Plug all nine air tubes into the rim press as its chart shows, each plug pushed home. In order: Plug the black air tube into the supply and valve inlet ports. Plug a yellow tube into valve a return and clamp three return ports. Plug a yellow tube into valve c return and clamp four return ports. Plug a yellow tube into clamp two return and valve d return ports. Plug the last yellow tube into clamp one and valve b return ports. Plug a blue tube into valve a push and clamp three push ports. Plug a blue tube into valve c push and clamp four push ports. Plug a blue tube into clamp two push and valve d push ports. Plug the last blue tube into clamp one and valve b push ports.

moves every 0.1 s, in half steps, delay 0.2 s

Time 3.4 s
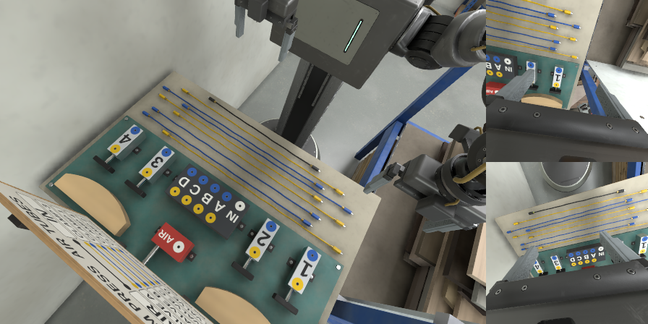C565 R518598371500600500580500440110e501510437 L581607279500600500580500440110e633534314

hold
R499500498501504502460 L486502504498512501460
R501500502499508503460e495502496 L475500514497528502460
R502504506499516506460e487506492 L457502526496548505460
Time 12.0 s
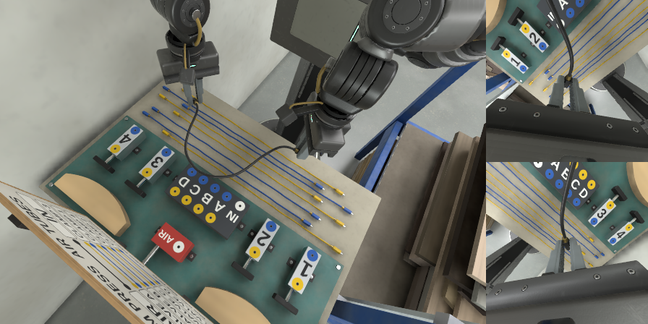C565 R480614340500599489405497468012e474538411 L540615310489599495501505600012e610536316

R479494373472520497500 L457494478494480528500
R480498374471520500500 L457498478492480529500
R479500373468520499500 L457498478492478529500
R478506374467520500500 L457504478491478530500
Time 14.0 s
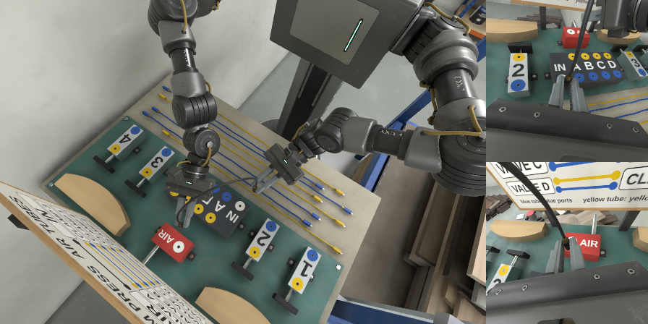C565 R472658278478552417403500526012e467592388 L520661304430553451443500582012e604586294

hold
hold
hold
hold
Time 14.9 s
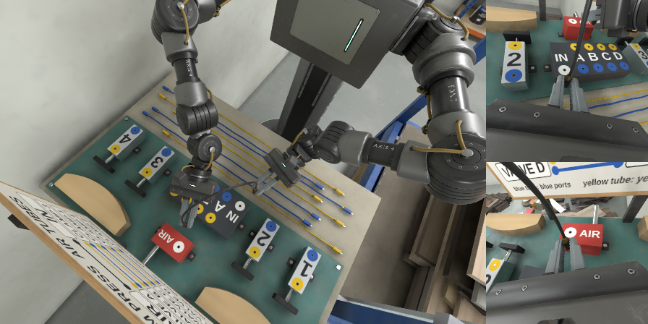C565 R473665278478552418403500526012e468597388 L520668305430553452443500582012e606593293

R488514463 L472512475
R494508480 L485508488
R497504492 L494504494
R499506498 L499506498
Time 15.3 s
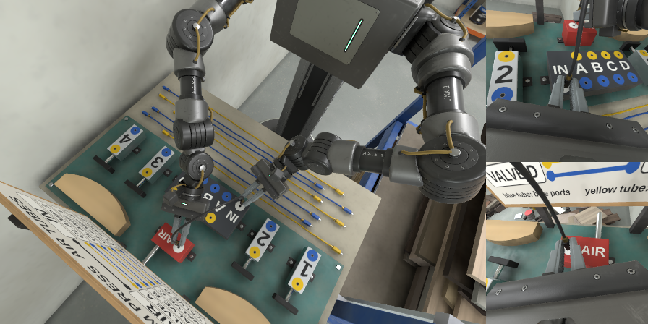C565 R469668268478553418403500526012e476604382 L512671298430553452443500582012e602594294

R500512500 L500510500
R501520502503500501500 L500516500499500498500e503522498
R501526502 L500520500501500497500e508530497
R500532500504500499500 L501526502e507532496
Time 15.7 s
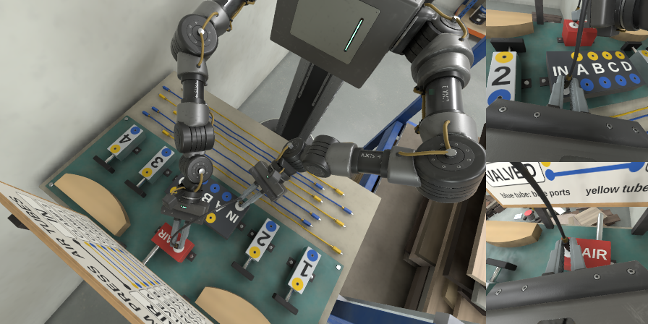C565 R468669267478552418403500526012e478606381 L511672297430553452443500582012e602596294

R500544500508500497500 L501534502504502495500e504526499
R498556501511500498500 L501542502e497520502
R499566503512500497500 L501548502506502491500e495522503
R499574503 L501556502508502490500e494522502
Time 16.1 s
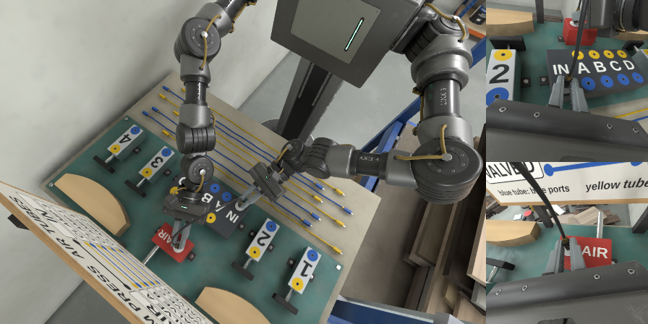C565 R468671267478552417404500526012e479608380 L511674297430552450442500582012e603600293

R500570500517498496500 L500550500
R501560502517498496500 L500544500
R500530500511498498500 L500522500506504491500
R500500500506498498500 L500500500504504495500
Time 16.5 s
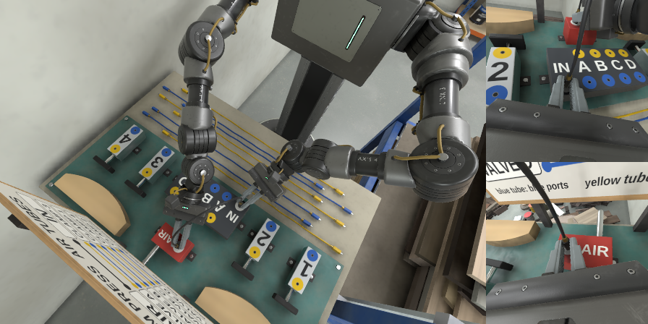C565 R468672267477550417404500527012e481611380 L511675297430551450442500581012e603602293

R500494500504498499500 L500494500
hold
R500494500500500500500
hold
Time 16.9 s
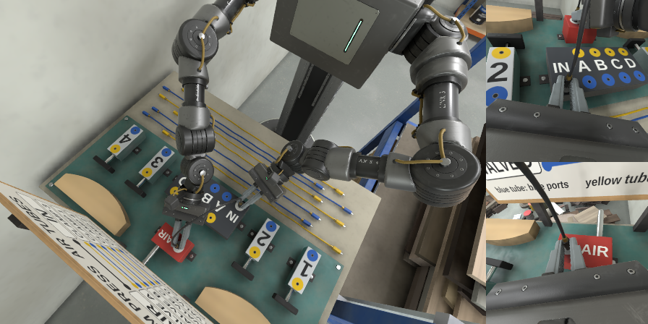C565 R468672267478552418403500526012e478608381 L511675297430553452443500582012e604601293

hold
hold
R501494502500500500512 L501494502498500501512
hold
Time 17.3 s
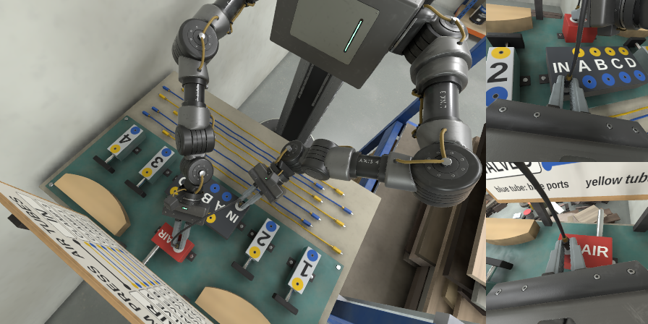C565 R468672267478553418403500526012e478608381 L511675297431554452443500582012e604601293

hold
L501498502498500501500
R501498509501500502500 L508496505499500498500
R504490524507496503500 L520484513499504496500
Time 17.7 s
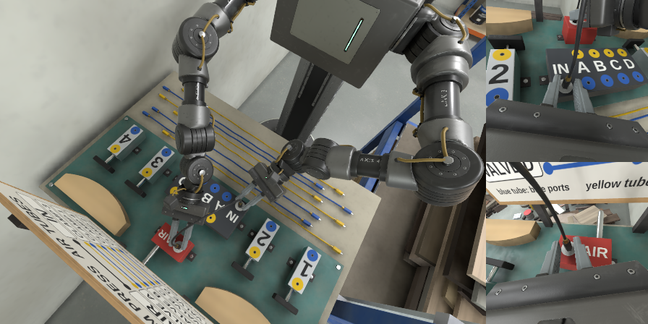C565 R468671267478552418403500526024e478607381 L511674297430553452443500582024e604600293

R505482537513492506500 L531470518500510486500
R505478544524484508500 L534466519500516474500
R506482546532480513500 L534466516499520465500e493420507
R501486549535478513500 L536470512501520461500
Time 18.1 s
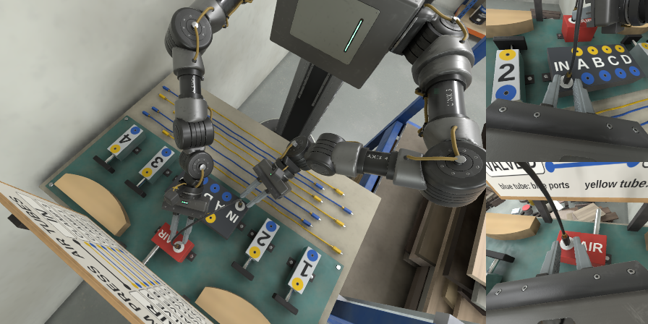C565 R469669271479556420403496523024e475603383 L514670299432557454447504585024e606597292

R498492556538478514500e491450508 L542472506500520460500
R494490564536478512500 L547474503500522460500
R493492574538478514500 L553476501500522460500
R491494585538478514500 L559478500501522461500
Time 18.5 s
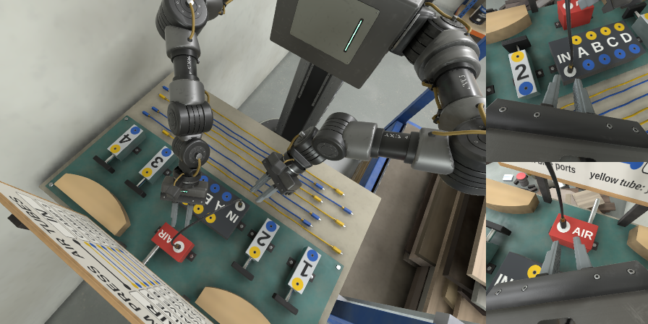C565 R469667280484570431401485508024e472592384 L521665301440570462459514590024e606582294

R489496593538478514500 L564482496501522461500
R483498602535478513500 L569488493501522461500
R481502610535478513500 L574492490500522460500
R478504620538478514500e472462537 L581496488498522461500e521462510
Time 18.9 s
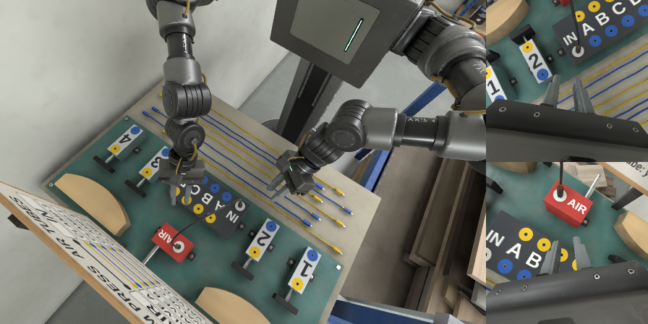C565 R467665297486585449404476487024e469581388 L533660300457585470480523595024e610571296

R476506625538478514500e472468537 L582500487499522462500e520468509
R474508629538478514500e468470540 L586506485499522462500e519476507
R472510630535480513500e465480542 L586512482500520464500e521494499
R472514633535480513500e465486542 L587518479500520464500e523512492
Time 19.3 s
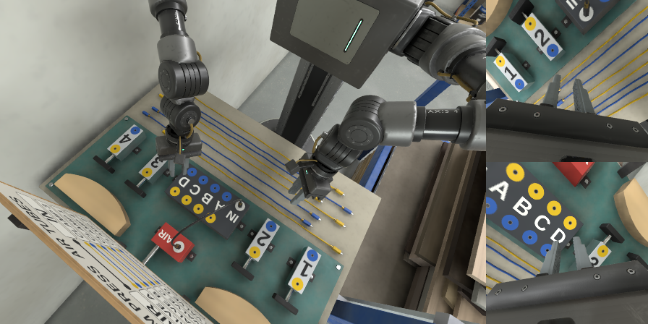C565 R463666320484593468409473467024e464573395 L548660298476594475501526596024e614564297

R472516630534480511500e468488540 L585522480500520464500e518516491
R472518630534480511500e468498540 L584524479500520464500
R471518628534480511500e471502536 L586526478499520465500
R470520629535480513500 L584530479499520465500
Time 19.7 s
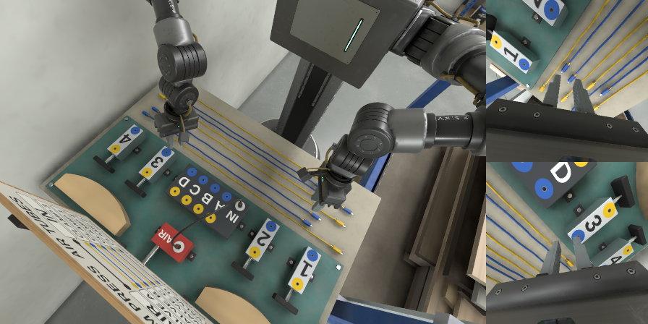C565 R458668345479597487417475449024e457570404 L565663294495597477521524595024e618565296

R470522627536480515500 L582534480499520462500
R473526620536480515500 L580538479499520462500
R475528609538478514500 L572540479499522462500
R478530595536478512500 L562540481499522462500
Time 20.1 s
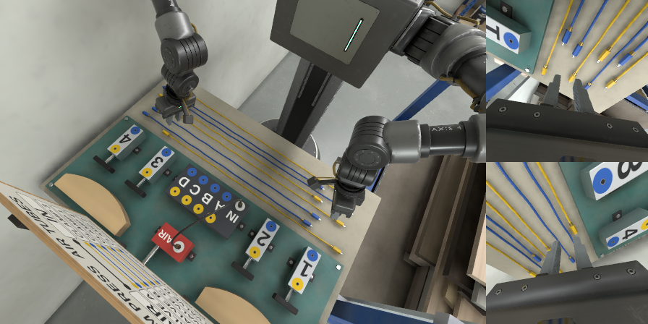C565 R453672370471596505427482434024e453569410 L581669290515596475538517591024e619567295

R483528573534480511500 L546538487500520464500e441524505
R488526551529482512500e524516460 L532532491498518468500e434518509
R492520532525486510500e531512456 L520524494500516474500e440516510
R498516516519490507500e529512460 L511518498500512481500
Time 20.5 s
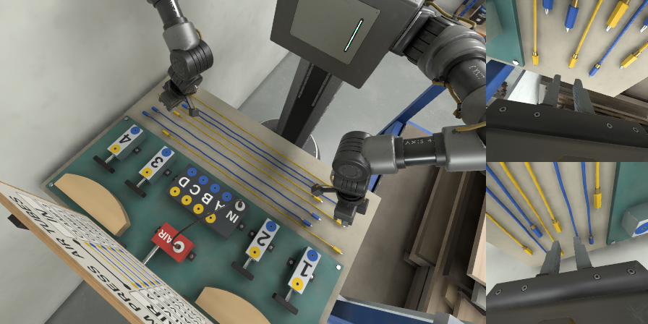C565 R449677387462590522439493421024e453572409 L592677286534590472554506584024e611572295

R500510507512494504500 L504512499500506488500
hold
R500500500501498502500 L500500500499500498500
R500500500
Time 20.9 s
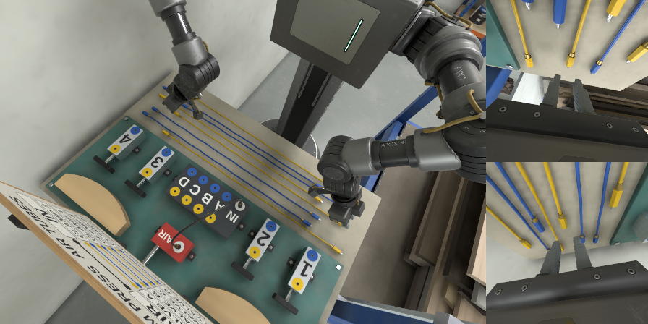C565 R449680390456585529444500417024e457574402 L594680285542585469560500580024e602575297

hold
R502502499500502500497 L500502500500500500497
R508516495500504500500 L493516504
R515532490500506500500 L487530509
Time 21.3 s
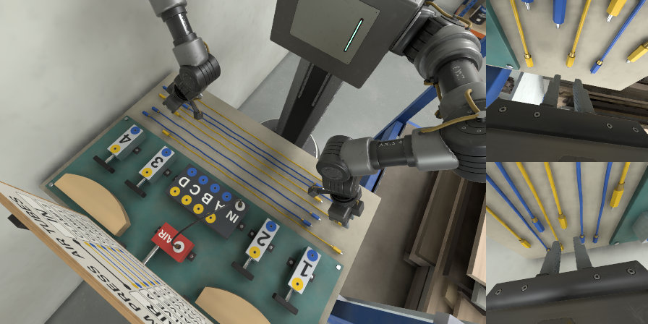C565 R449680390456585529445500417024e458575401 L594680285542585468560500580024e601575297

R513536491502506499500 L487534506502498499500
R506530494 L494530502
R500526500 L500528500
R501528502 L501528502
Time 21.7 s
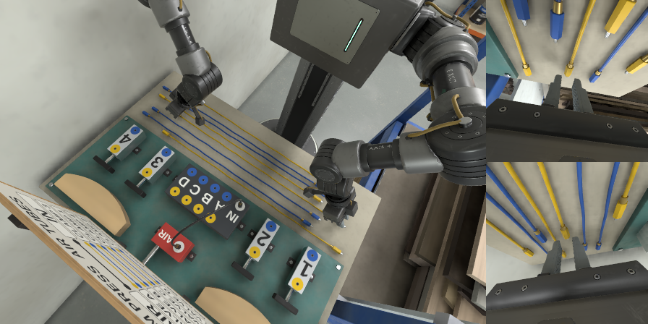C565 R451686389457585531441500419021e459579398 L592685286543585469559499581021e599579297

R501524502 L501524502
R500518500 L500518500
R500510500 L500510500
hold
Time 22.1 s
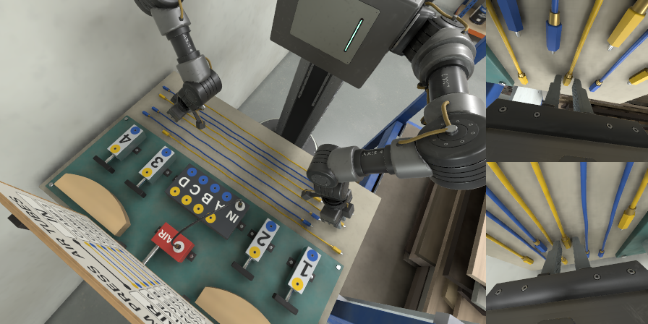C565 R451690389457585531441501419021e459583397 L593690286543585469559499581021e597583297

hold
R500504500500500500479 L500504500500500500479
hold
hold
hold
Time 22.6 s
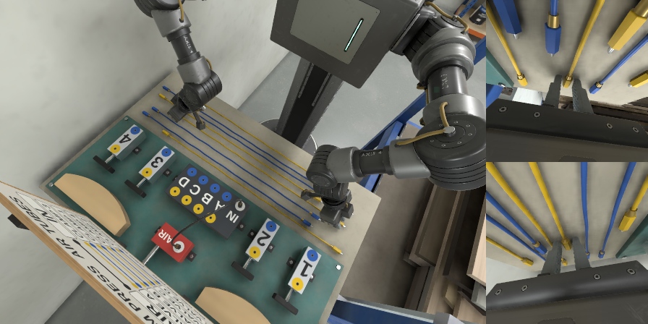C565 R451691389457585531441500419021e459584396 L593691286543585469559500581021e597584296

hold
hold
R500478500498502497500 L500478500502498503500
R502450499494506494500 L500450500503494508500
R504412495487516492500 L499412498503484515500
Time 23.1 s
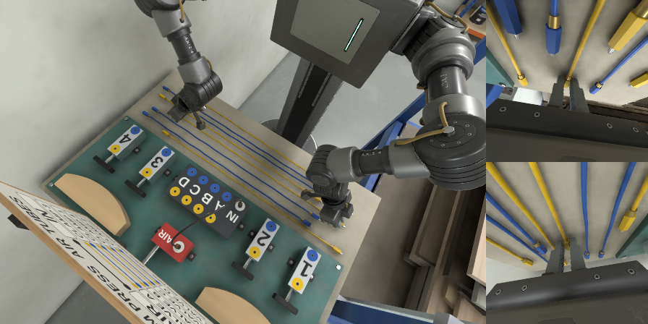C565 R451691389457585531441500419012e459584396 L593691286543585469559500581012e597584297

R508392495483522489500 L500392500503476519500
R511380488481528489500e483400569 L496380501505472523500
R514380481478530488500 L489380502505470523500
R515384476479530490500 L477384505504470524500e565416522
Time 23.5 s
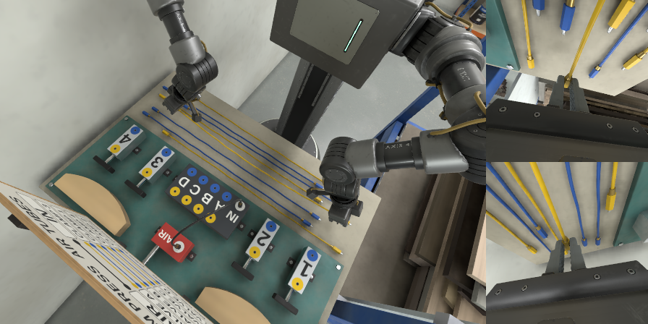C565 R451677387463589528435497424012e456572404 L592677286538589474552503586012e607572296

R514386474479528490500 L464386511501470523500e549422528
R512390475480528491500 L451390520501472523500e528432532
R512396475478528493500e517432551 L441396531500472522500e513430539
R512400475480528494500e525430546 L432400535499472520500e497426547
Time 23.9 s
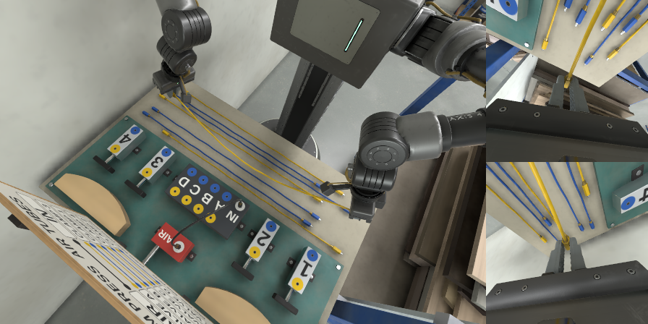C565 R454655383475594521421493439012e455556417 L588654287527595482533508594012e620556299

R511404474481526496500e524438541 L429404537497474521500e489434545
R509408473479526497500e516452540 L423408536497474521500e487446539
R505414468477526498500e514462536 L418414532495474522500
R502420458475528497500 L408420524494472523500
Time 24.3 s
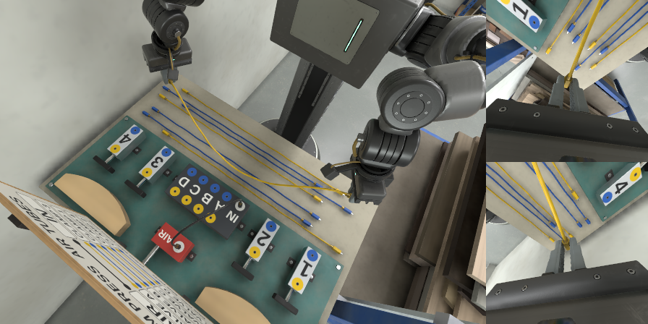C565 R456635378482598512411488456012e458543426 L576635293517598486514512598012e621543308

R494428447473530499500 L397430517490470525500
R486444435471530500500 L387444506490470528500
R480460425472530501500 L381460496490470528500
R475476418471528502500 L378474489488470529500
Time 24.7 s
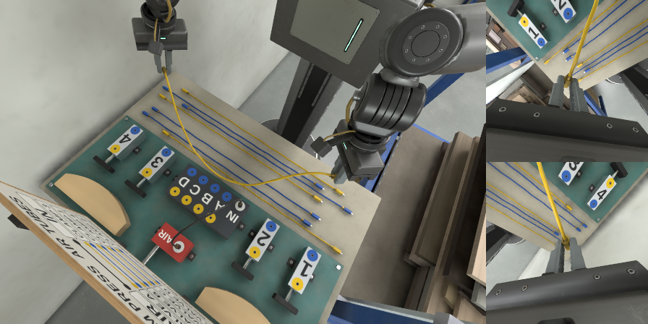C565 R457619371484599499404484475012e461537432 L559619299505599484493517598012e616536314

R473486415469528504500 L378486484485470529500
R473492418467528505500 L379492483484472530500
R475494421466528506500 L380494485484474530500
R475496421464526504500 L383496485485474531500e430518521
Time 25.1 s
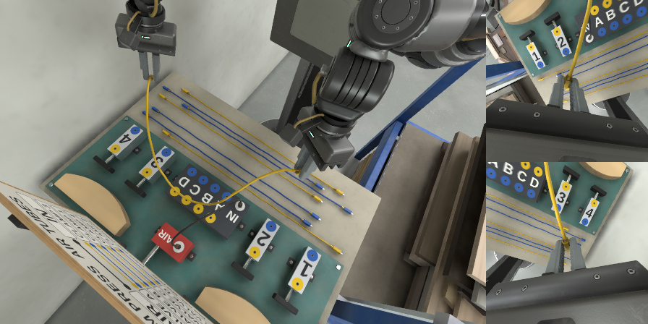C565 R452613356481597484402480498012e461538429 L536613298490597476470520593012e604536318

R476500423464526504500 L388502485483474533500
R475506425466526506500 L392508484482474531500
R477516432464524507500 L399516487482474531500
R482528440464524507500 L411528488482476531500
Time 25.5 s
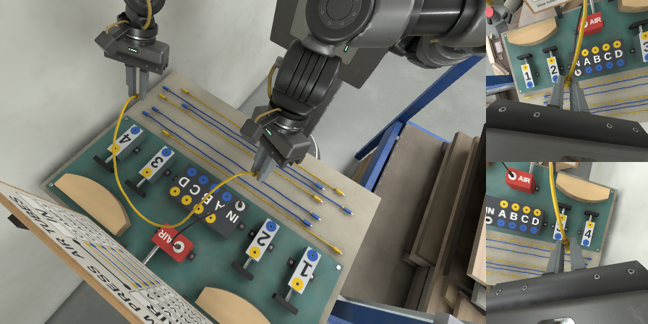C565 R447612341474591467404480520012e460542425 L513612295477590464450521584012e590540322

R486540452463524505500 L426542493481476534500
R493554467464522507500 L446556497481478534500
R499566479464522507500 L466568503481478534500
R503578493463522505500 L483580506480478532500
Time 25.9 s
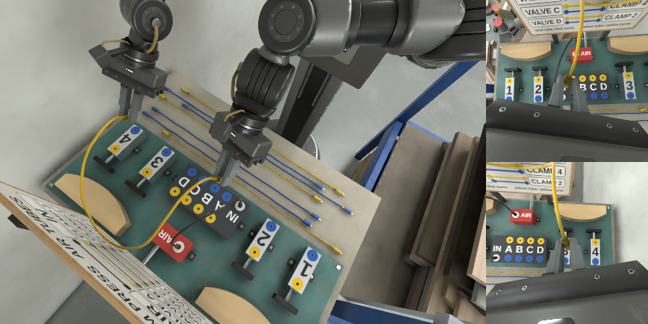C565 R444616330465581454409482538012e457549421 L497616293468581451435518573012e578547325

R507586503463522505500 L495588510481478534500
R509596511463520505500 L503596515483480533500
R510602515467518505500e483576470 L508602516485482529500
R511610517476512504500e488580470 L513610516490486521500
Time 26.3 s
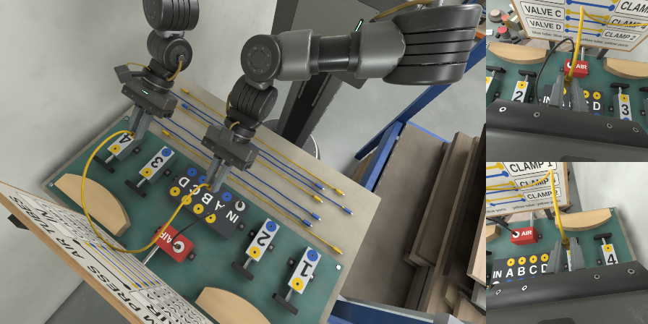C565 R443631327452565441418491556012e451560418 L491631294460564435420509559012e570558324

R514612517487506502500e491578472 L514614517493492512500
R513606516e487582484 L514608517
R511588514e487574494 L510590515
R508570512 L509570511
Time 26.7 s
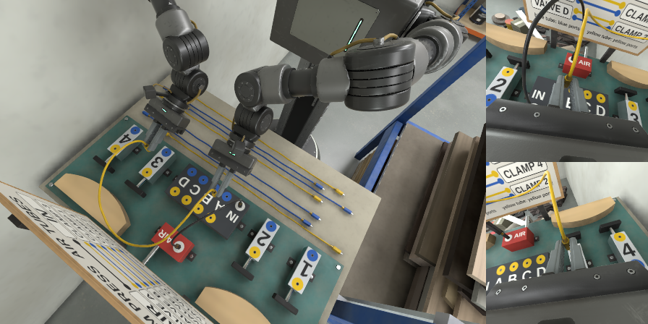C565 R445652330446553435423500564012e449575413 L493652297457553427414500551012e561574325

R507550510e491548504 L507552510e494550494
R503526505 L505528504e501536490
Le503516493
hold
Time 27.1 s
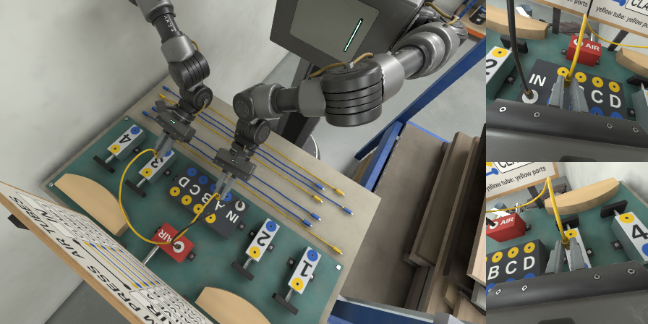C565 R447667332446553435423500564012e447588412 L494667300457553426414500551012e558585326

hold
hold
hold
R500500500
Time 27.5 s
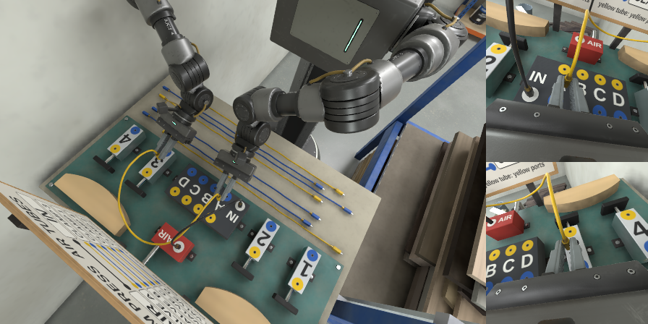C565 R447668332446553435423500564012e446589412 L495668300457553427414500550012e558587325

R498500497 L498500497
R478504481 L488502474e516520477
R459508462e494516506 L477506450501500502500e527532461
R453512454e493528507 L474512438e530536459
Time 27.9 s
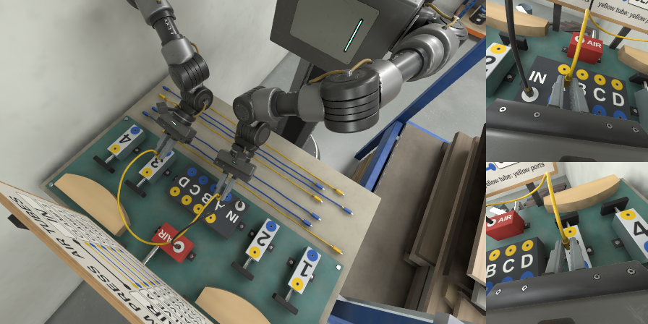C565 R447668332446553435423500564012e446589412 L494668300457553427414500550012e558587325

R460514457498500501500 L476514444e521526474
R474514474 L486512464
R484508487 L492508481498500501500
R495506496 L498506494
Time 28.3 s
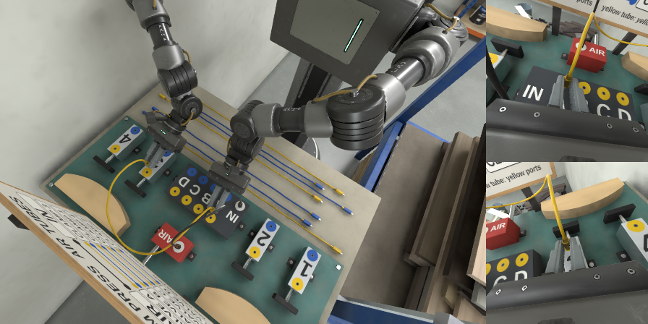C565 R439670324445553435424500565012e446593413 L490670290457553427413500550012e562593319

R499506498 L499506498
R500510500502500499500 L501510497
R500516500 L500518500502500499500
R500522500502500499500 L501524502
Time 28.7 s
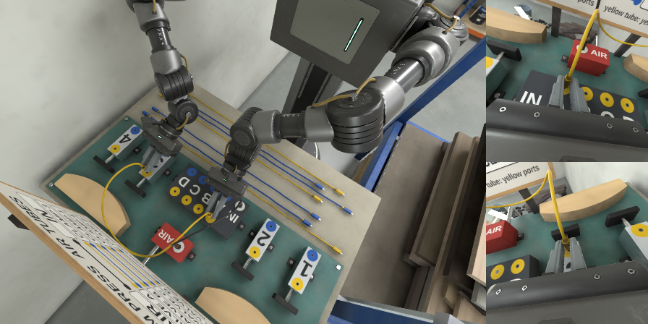C565 R437672323445552435424500564012e446594412 L489672288457552426414500550012e563595318

R501528502503500498500 L501528502503500498500
R500538500505500497500 L501538502507500496500
R500548500508500495500e501530497 L501546502
R500554500e497538502 L501554502510502493500
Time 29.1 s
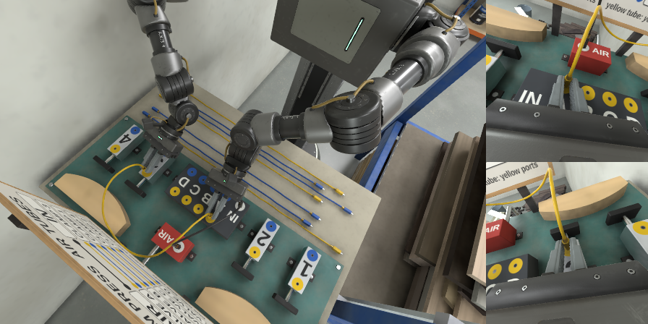C565 R437673323445552435424500565012e446596412 L489674287457552426413500550012e562597319

R501556502510498493500e497538507 L499556503512502492500e507530496
R501556502512498492500 L499556503
R501552502512498492500 L499552503
R500526500508498495500 L498526501508502495500e510508489
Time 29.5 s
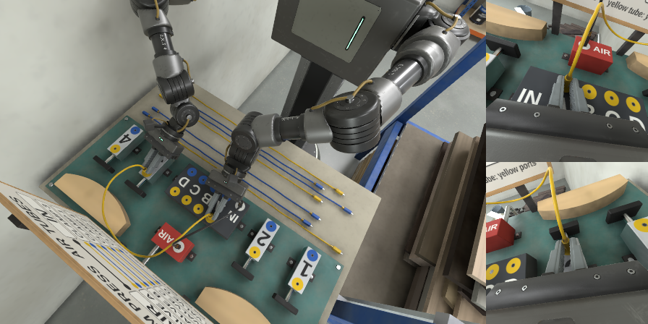C565 R437675323444551435424501565012e446600412 L489675287457551426413499550012e562599319

R500502500505496497500 L498500501505502497500
R500496500 L500494500
L500492500
hold
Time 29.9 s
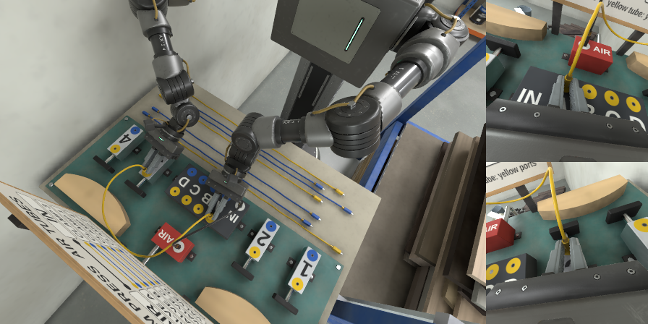C565 R437675323444551435424500565012e445599413 L489675287457551426414499550012e564600317

hold
hold
hold
R501496502499500503512 L501492502498500501512
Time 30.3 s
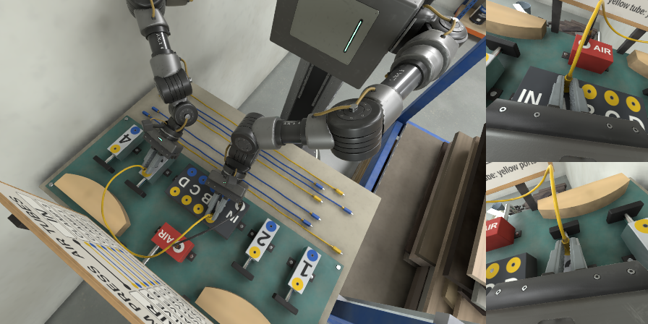C565 R437675322446553435423500564012e445599414 L489675287457553427414499551012e565599317

hold
hold
R501498502500500500500
R501502502
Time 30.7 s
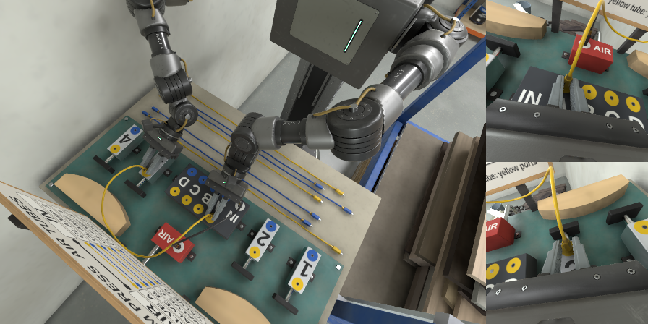C565 R437674322445552435423500564024e445598414 L488674287457553427414499550020e564599316

hold
R510498508 L505500511499500498500
R527490523503498501500 L516488532499502498500
R545482533510494501500 L526476547501508490500
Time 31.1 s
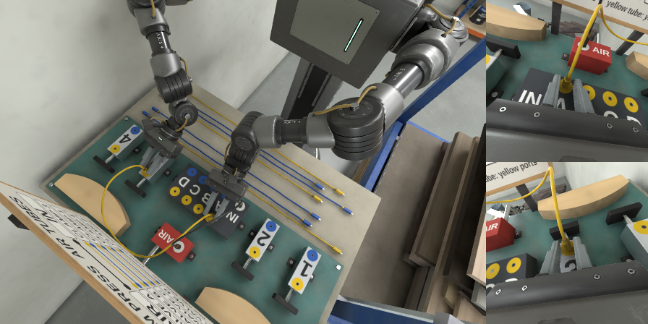C565 R437674323445553435423500564024e445598414 L489674287457553427414499551024e564598316

R551480534521484503500 L529470548504516481500
R552482526529478505500 L529470541506522470500
R551488519533474507500 L529474534507524467500
R551490512535474506500 L530474528508524464500
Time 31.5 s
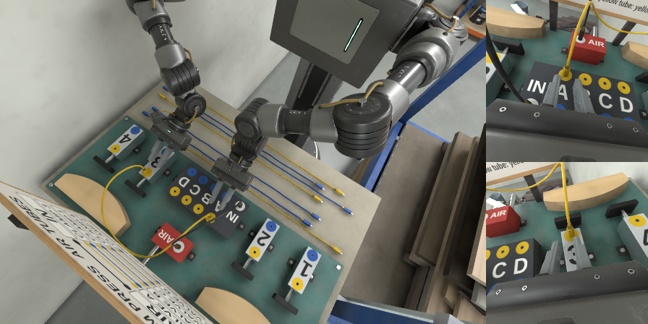C565 R445671328449558436419494559024e444596415 L493670296456557430418506556024e565595316

R551490512535474506500 L532474524509524466500
R550490511535476506500 L536474519509526466500
R548492512535474506500e530454466 L542478513507526467500
R547494510535474506500e532460465 L549480509507526467500
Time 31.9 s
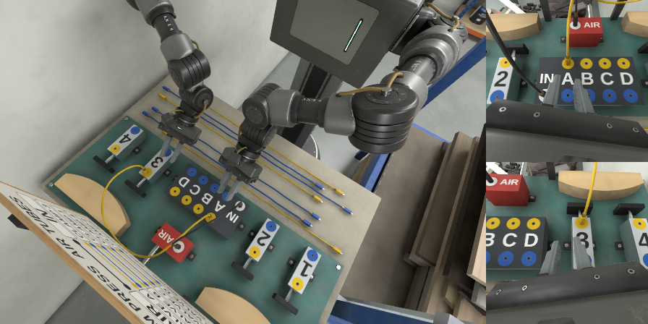C565 R454669330456568441412481543024e447589411 L498665300460568439429519568024e569585314

R546494508535474506500 L553482504509524466500
R543496508534476504500 L557486499509524466500
R539496508534476504500 L561490494507526467500
R535500510535474506500 L568494487507526467500
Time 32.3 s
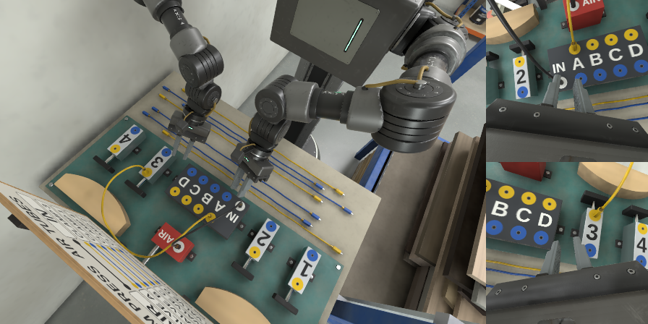C565 R464668333463580453407468519024e453581405 L509661302468581450450530581024e576577310

R534500511535474506500 L573496481507526467500
R528502513535474506500 L579500475509524466500e545480481
R521502515534476504500 L583504470509524466500e546480482
R514506517534474504500 L586510468508524464500
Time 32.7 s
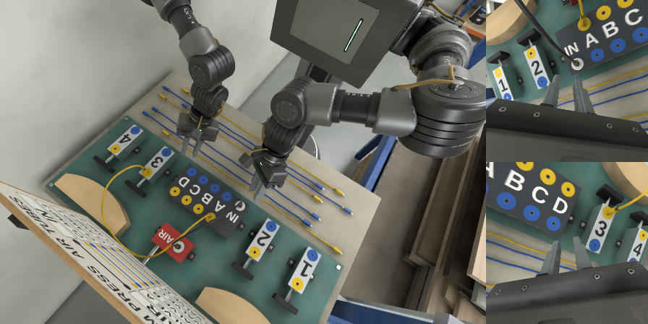C565 R470668334467587464407464498024e459577399 L520660300477588458469535589024e584572306

R509508521535474506500 L590512463506524465500
R501508523535474506500 L593516459507526467500
R496510524534474504500 L595520455507526467500
R487512528534476504500 L598524453507526467500
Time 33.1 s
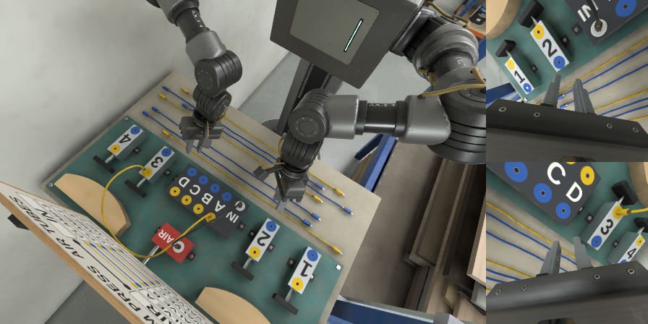C565 R473669338469593482411464471024e464575395 L538661293494593465495535594024e593569302

R480514532533474507500 L599526450507524467500
R472514537533474507500 L596528450507524467500
R464516540533474507500 L593532449507524467500e522510490
R453518545534476504500 L592534450508526464500
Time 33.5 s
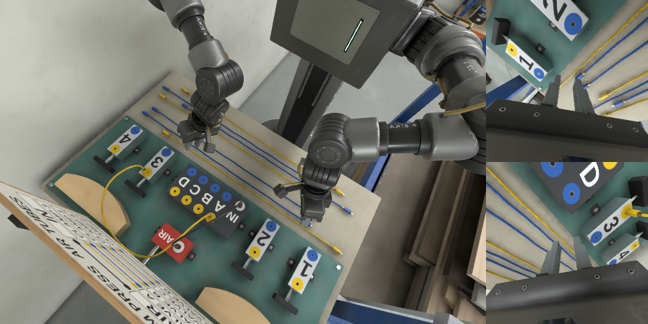C565 R470671344467594497419470449024e468575391 L557666283509595469519529594024e602571298

R443520549534476504500 L587534451506526465500
R433522555534474504500 L581534452507526467500
R425524561535474506500e496510501 L576534455507524467500
R422522560532476505500 L563530461505522468500
